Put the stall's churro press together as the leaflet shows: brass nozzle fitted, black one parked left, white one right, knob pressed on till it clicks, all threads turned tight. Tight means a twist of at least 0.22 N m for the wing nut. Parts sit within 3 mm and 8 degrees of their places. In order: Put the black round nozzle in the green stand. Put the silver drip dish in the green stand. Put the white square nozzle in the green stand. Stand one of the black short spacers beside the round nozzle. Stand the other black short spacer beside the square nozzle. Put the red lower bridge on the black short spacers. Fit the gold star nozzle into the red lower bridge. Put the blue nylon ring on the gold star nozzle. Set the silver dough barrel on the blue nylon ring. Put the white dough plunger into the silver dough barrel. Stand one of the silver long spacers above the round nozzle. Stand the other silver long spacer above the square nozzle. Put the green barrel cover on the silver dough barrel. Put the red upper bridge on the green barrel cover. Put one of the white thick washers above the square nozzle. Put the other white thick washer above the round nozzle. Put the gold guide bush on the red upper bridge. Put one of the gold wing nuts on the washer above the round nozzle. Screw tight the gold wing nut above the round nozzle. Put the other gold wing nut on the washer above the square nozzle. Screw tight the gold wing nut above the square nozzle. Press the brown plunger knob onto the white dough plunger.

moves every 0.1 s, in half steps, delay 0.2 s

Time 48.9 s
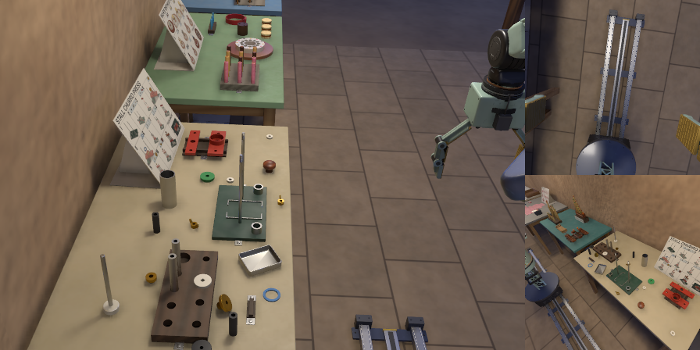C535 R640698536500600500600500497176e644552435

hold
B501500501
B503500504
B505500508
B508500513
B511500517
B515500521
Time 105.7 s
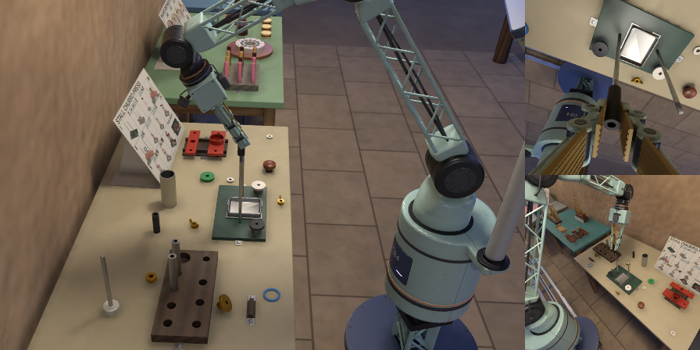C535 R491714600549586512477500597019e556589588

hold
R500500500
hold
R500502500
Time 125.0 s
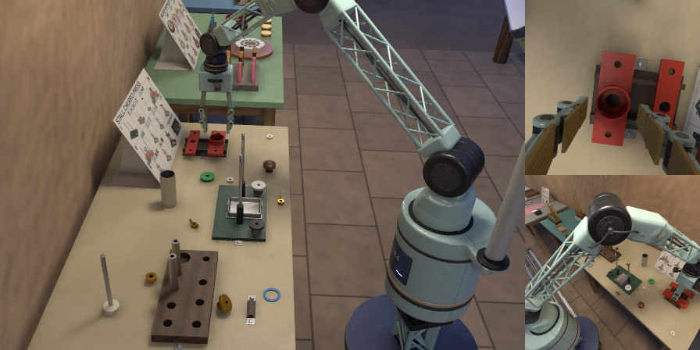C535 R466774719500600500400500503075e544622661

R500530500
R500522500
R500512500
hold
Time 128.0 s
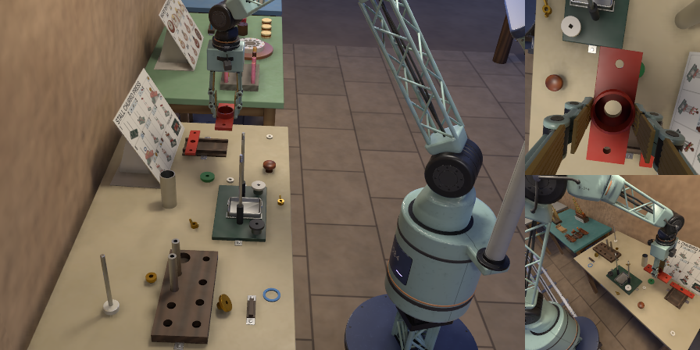C535 R476732678499600501400499502058e568588628

R524436411
R525448403
R528460398
R528474393
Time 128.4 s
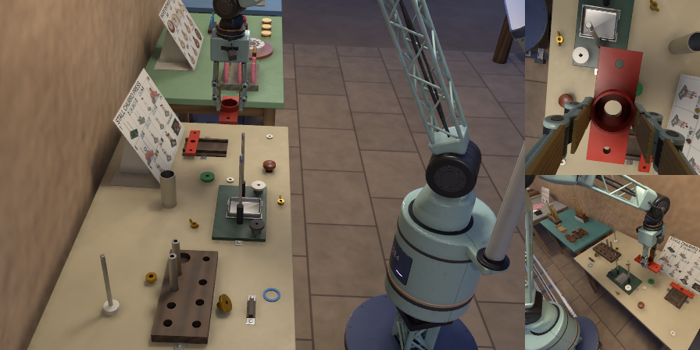C535 R481717661499600501400499502058e578579617

R528482393
R525488396
R525490403
R521492416
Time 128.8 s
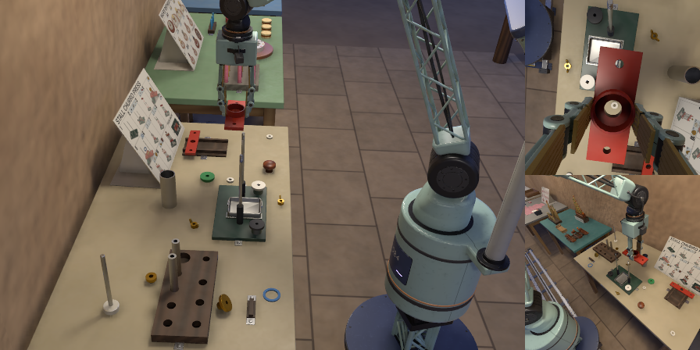C535 R487711639499600502400499502058e588573605

R516492435
R510494457
R507496475
R503500489
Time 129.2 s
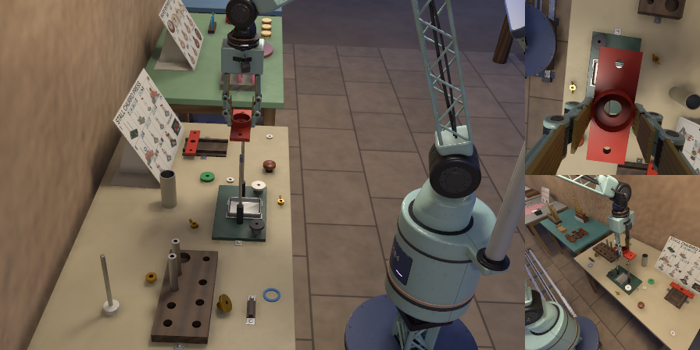C535 R492709620500600501400500502058e595570597

hold
hold
hold
R500506500
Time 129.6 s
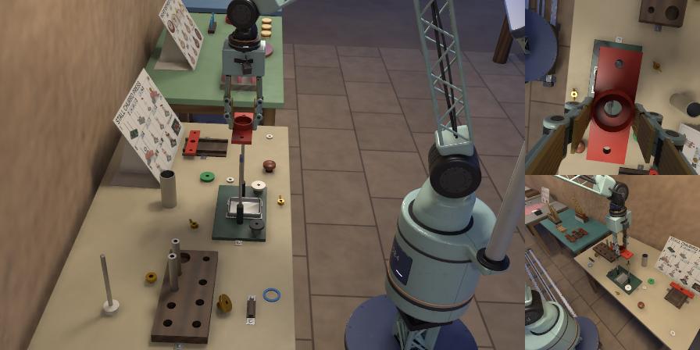C535 R492709618500600500400500502058e595570597

R500518500
R499534498
R499544498
R500540500
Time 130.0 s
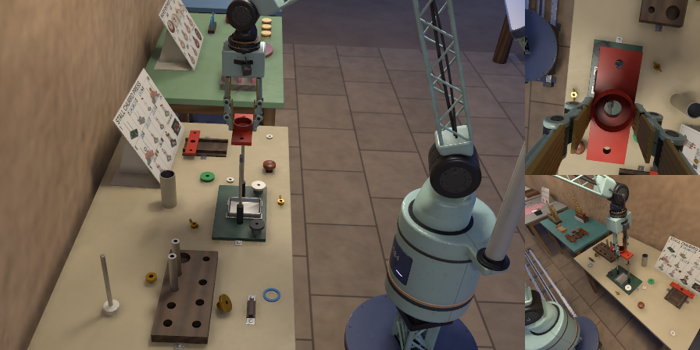C535 R492711618500600500400500502058e594570597

R500528500
R502518499
R500514500
R500510500
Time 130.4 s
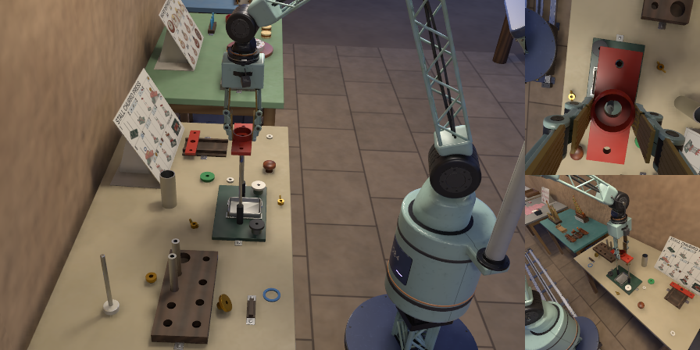C535 R492719618501600500400501502058e590572598

R500508500
R500504500
hold
hold
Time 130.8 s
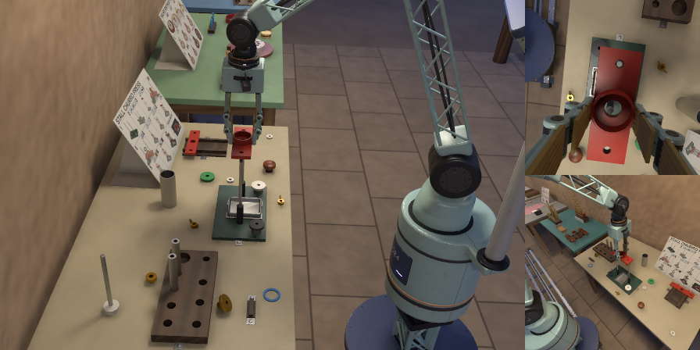C535 R492722618500600500400500502058e589572598

R500510500
R500524500
R500542500
R502550499
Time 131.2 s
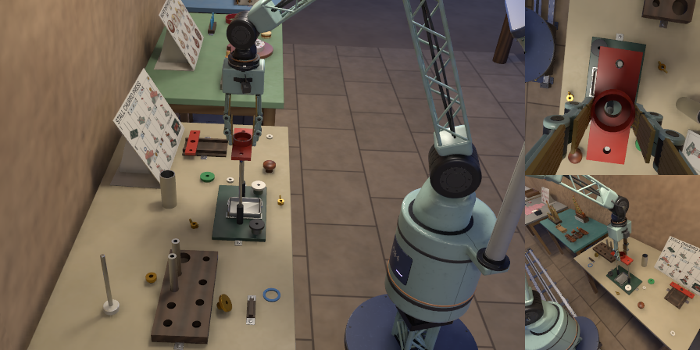C535 R492724618500600500400500502058e588573598

R500558500
R500560500
R500558500
R500558500
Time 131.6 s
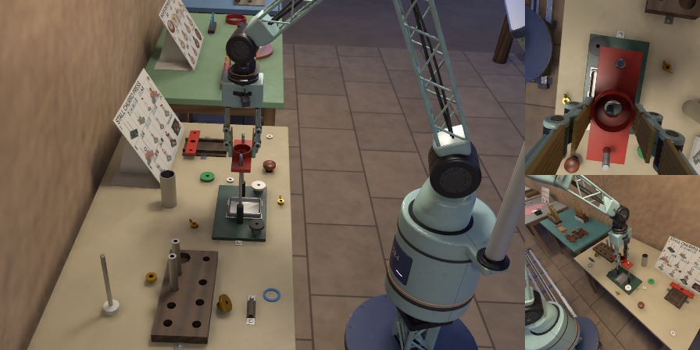C535 R492735618501600500400501502058e582575599

R500558500
R500558500
R500558500
R502558499
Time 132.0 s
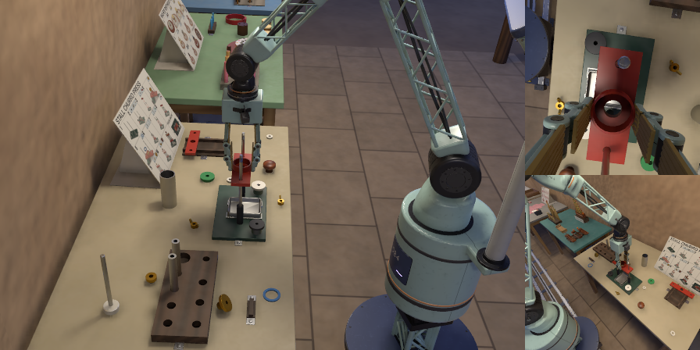C535 R492748618501600500400501502058e574579601

R500558500
R500554500
R500548500
R502536499
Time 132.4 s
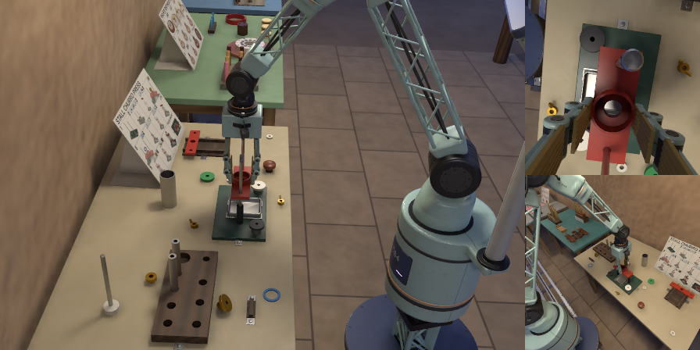C535 R492761618500600500400500502058e565584603

R500524500
R500516500
hold
hold
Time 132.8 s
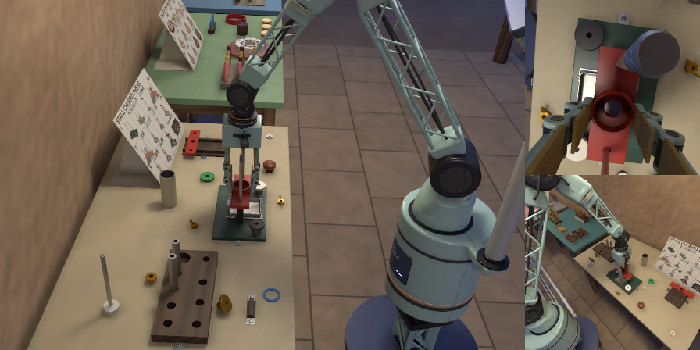C535 R492769618500600500400500502058e559588604

hold
R500502500500500500512
hold
hold
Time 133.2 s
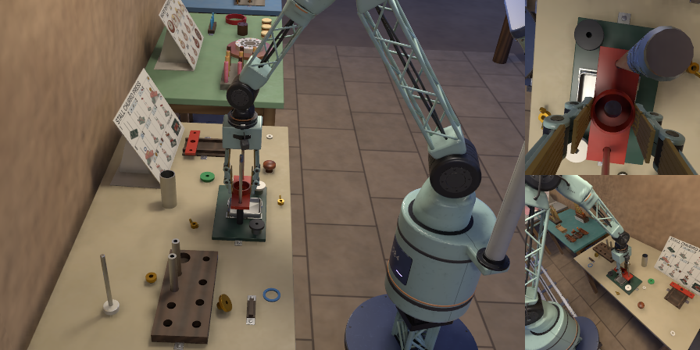C535 R492769618500600500400500502058e559588604

hold
R500492500
R500480500
R499460498
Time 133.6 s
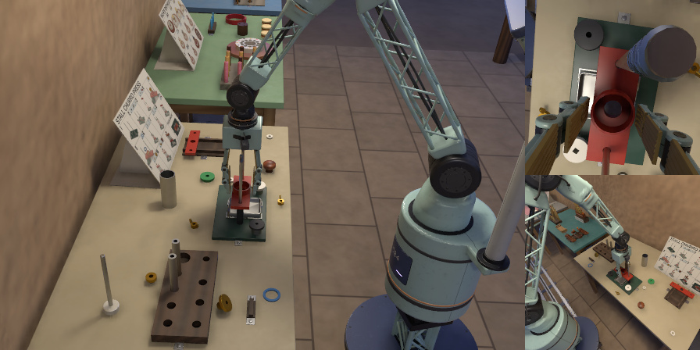C535 R492769618500600500400500502071e559588604

R501440496500502500500
R499434484500506500493
R498444465498514501500
R494468445498524499500
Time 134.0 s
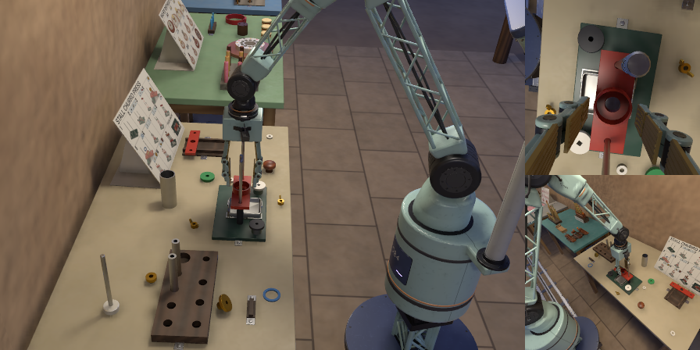C535 R492760617500600500400500503071e564585603

R495490426498532499500
R493506414496536499500
R494512410496538499500
R494512410494538502500
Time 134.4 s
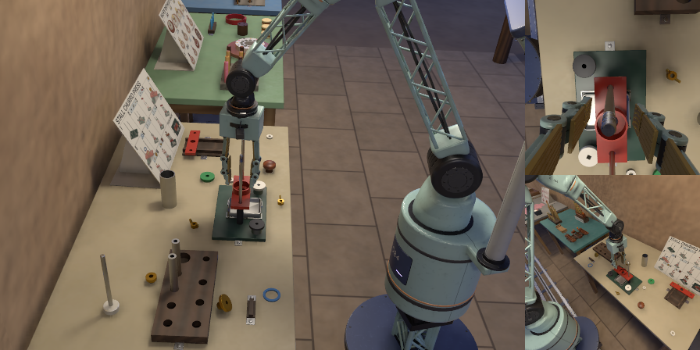C535 R491754605499600499402500522064e570581597

R493516408494538502500
R494516410494538502500
R492518411494538502500
R493516408493538504500
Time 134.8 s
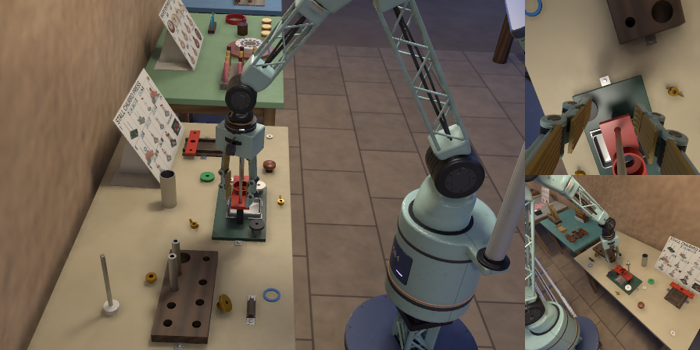C535 R490757584498600498414499551064e567582585

R493516408493538504500
R494518410494538502500
R494518410494538502500
R493518408495538504500
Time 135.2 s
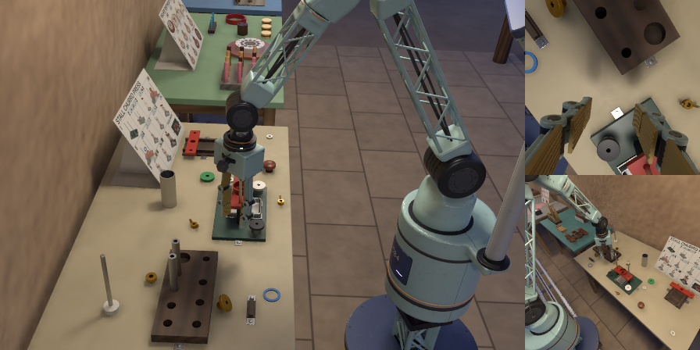C535 R488760567496600498429499571064e565583578

R493516408495538504500
R491516409495538504500
R493518408495538504500
R493516408495538506500
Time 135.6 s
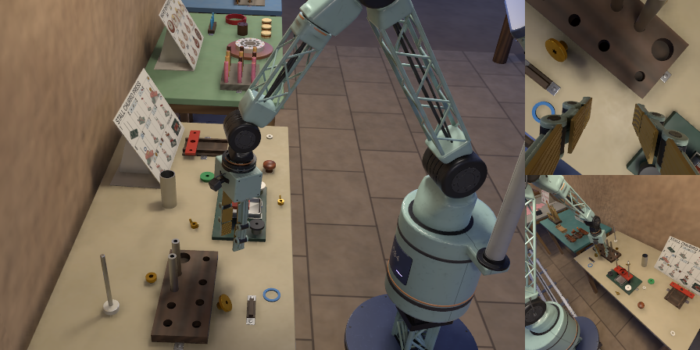C535 R487764548493600498452499588064e563586567

R493518408495538506500
R495516414495536504500
R493516423495532504500
R494516433497526503500
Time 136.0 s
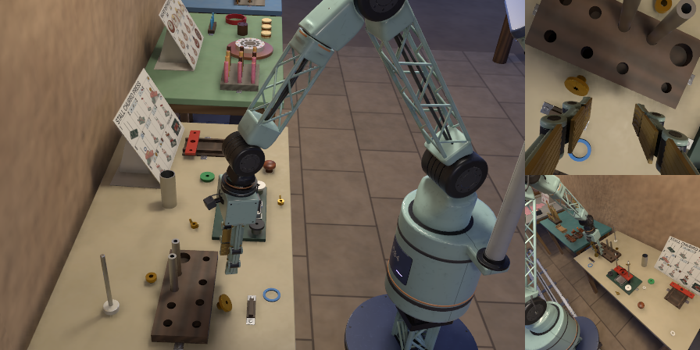C535 R486767529490600500479498598064e561589556

R496518445497522503500
R496524457497518503500
R498528471496512501500
R499530484496506501500
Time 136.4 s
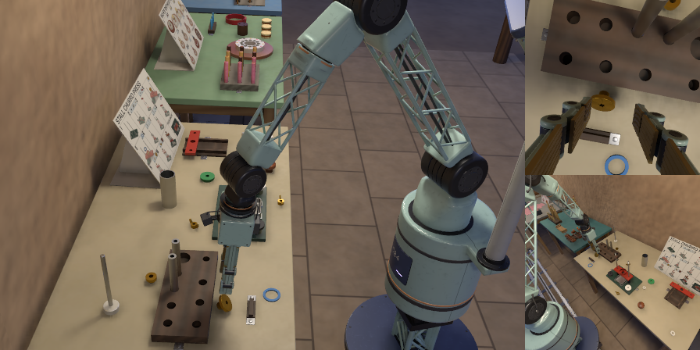C535 R485771516488599501498499600064e559593546

R500528492498502501500
R501516498
hold
R500500500
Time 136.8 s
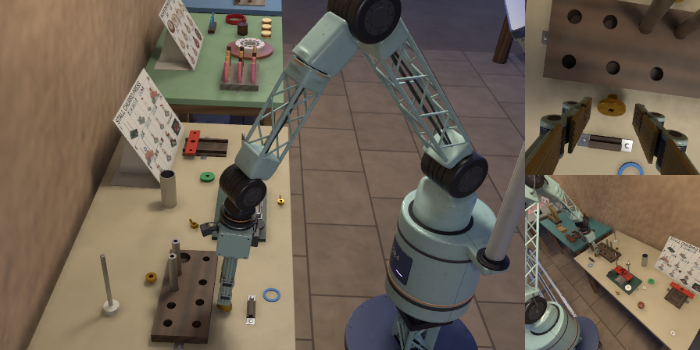C535 R484777512488599501503499600064e556596542

hold
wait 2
R500510500
R500520500500498500500
R500536500
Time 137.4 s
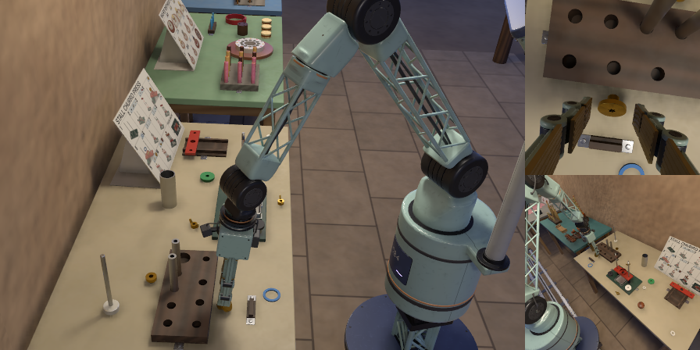C535 R484777512488599500502500600064e556597542

R500544500500498500500
R498542501
R500532500
R500522500
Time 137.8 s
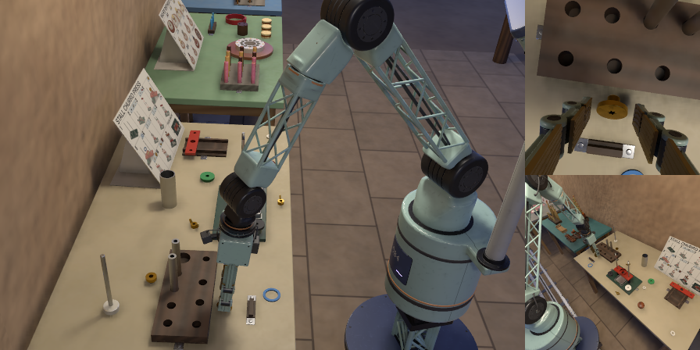C535 R484784512488599500501500600064e552600540

R500516500
R501508502
R500504500
hold
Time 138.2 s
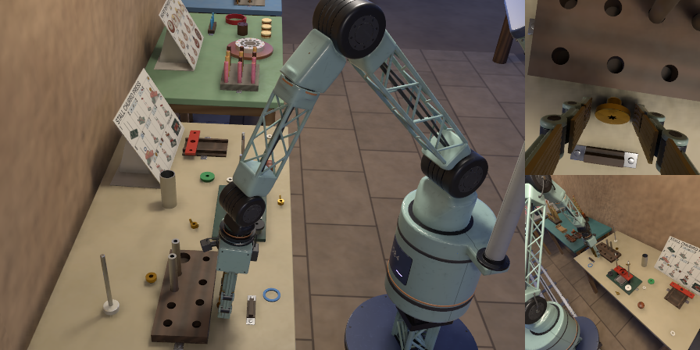C535 R484789512488599500501500600064e548603538

hold
R500500500500500500460
R500500500500500500460
R500500500500500500460
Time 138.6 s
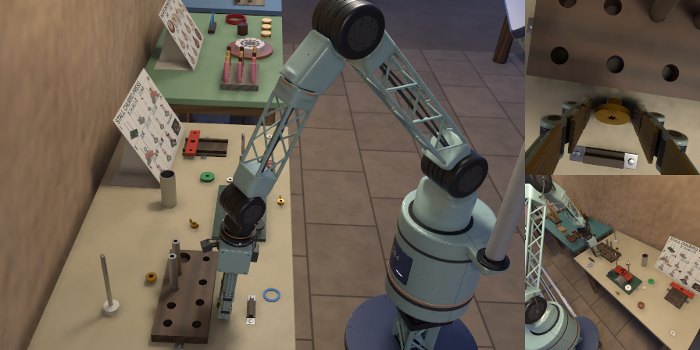C535 R484790512488599500501500600064e548604538

R500500500500500500460
R500500500500500500490
R500500500500500500490
R500498500500500500490
R500488500
R500472500
